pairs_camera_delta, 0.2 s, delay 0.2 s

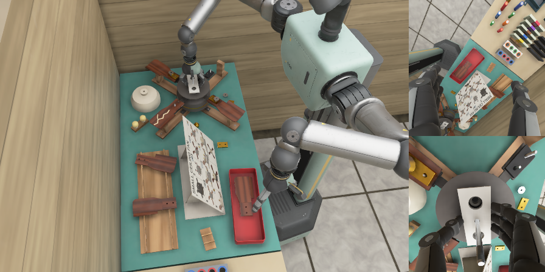R -59 -277 1875, 5 55 84, 99 -14 3, 47, tips 0 -33 144, 23 32 146, 0 32 146, -23 32 146. L 216 185 1158, 1 56 83, -77 54 -35, 126, tips 0 76 145, 23 -74 147, 0 -74 147, -23 -74 147. Base. Camera 1565, 0 -56 -83

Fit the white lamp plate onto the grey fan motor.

R: position x=+0 y=+3 z=+3 grip=-15 thumb thumb_x=+0 thumb_y=+17 thumb_z=-5 index index_x=+0 index_y=-11 index_z=-2 middle middle_x=+0 middle_y=-10 middle_z=-2 ring ring_x=+0 ring_y=-10 ring_z=-2 | L: position x=+0 y=+0 z=+0 | base forward=+0 left=+0 turn_left=+0.0
